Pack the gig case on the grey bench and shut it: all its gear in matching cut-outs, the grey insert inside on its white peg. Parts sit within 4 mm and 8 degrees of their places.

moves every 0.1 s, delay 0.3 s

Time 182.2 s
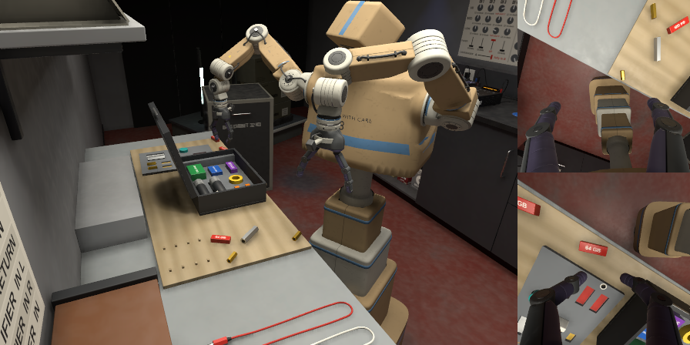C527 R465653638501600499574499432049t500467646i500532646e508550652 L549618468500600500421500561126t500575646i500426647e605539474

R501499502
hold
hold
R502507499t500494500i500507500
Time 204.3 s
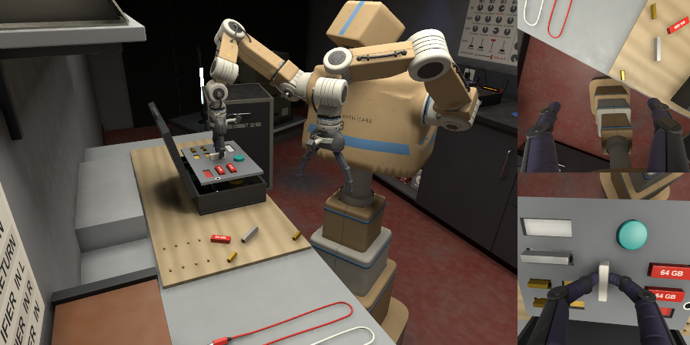C527 R469638559498600505538505408008t500487646i500512646e481541603 L549618468500600500421500561126t500575646i500426647e605539474

hold
R501497501
R500497501
hold
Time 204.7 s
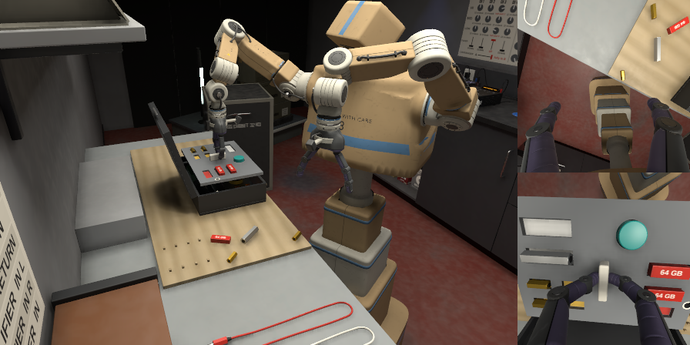C527 R469638559498600505538505407008t500487646i500512646e481541603 L549618468500600500421500561126t500575646i500426647e605539474

hold
R502498500
hold
R502498500
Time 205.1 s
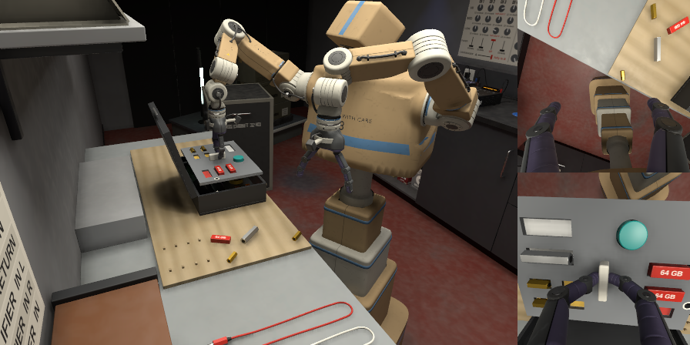C527 R469638559498600505538505407008t500487646i500512646e481541603 L549618468500600500421500561126t500575646i500426647e605539474

R501503499501500500500
R500509499501499500500
R500512499
R501513500
R501513500
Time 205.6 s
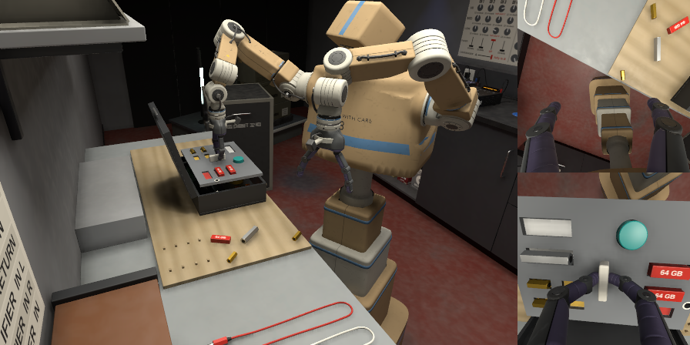C527 R468641559498600506538506408008t500487646i500512646e480542601 L549618468500600500421500561126t500575646i500426647e605539474

R502511500
R502510500
R502509500
R501506501
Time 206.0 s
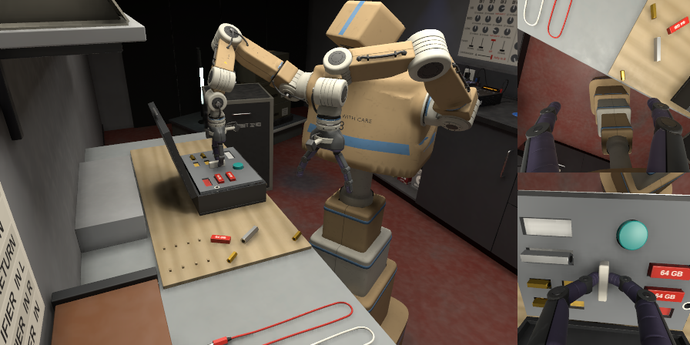C527 R468646559499600506538506408008t500487646i500512646e478545600 L549618468500600500421500561126t500575646i500426647e605539474

R501502500
hold
R502498500
hold
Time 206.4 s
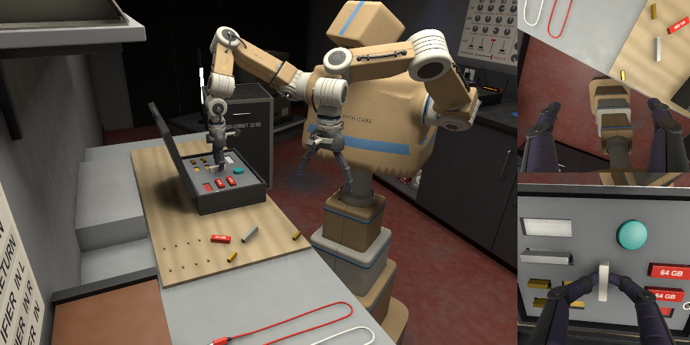C527 R468651558499600506538506408008t500487646i500512646e476547598 L549618468500600500421500561126t500575646i500426647e605539474

hold
R502499500t500509496i500487495
Rt500499500i500499500
Rt500498500i500502500
R501497501t500496500i500504500
R501491501t500495500i500507500
R501482501t500495500i500507500
R502473501498500500500t500497500i500504500
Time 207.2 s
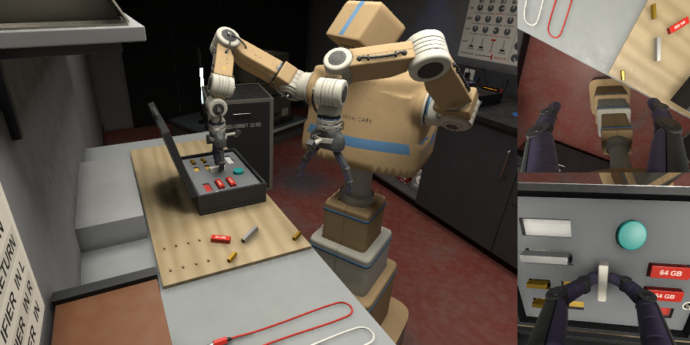C527 R468651558498600506538506408013t500484646i500514646e477547598 L549618468500600500421500561126t500575646i500426647e605539474

R502467501497500499500
R502472501497500499500
R501480501497500499500
R502489500
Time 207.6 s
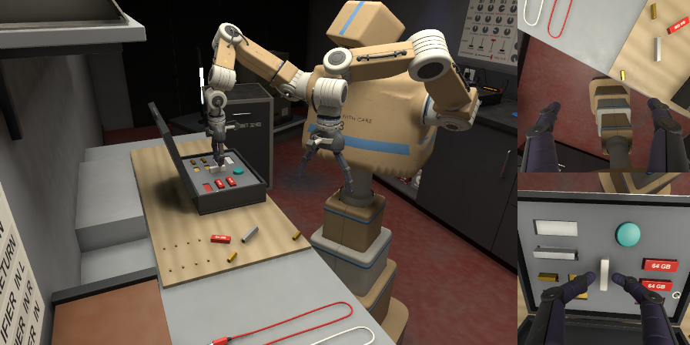C527 R468641558499600503538503408023t500480646i500520646e480543604 L549618468500600500421500561126t500575646i500426647e605539474

R501495500
R501497500
hold
hold
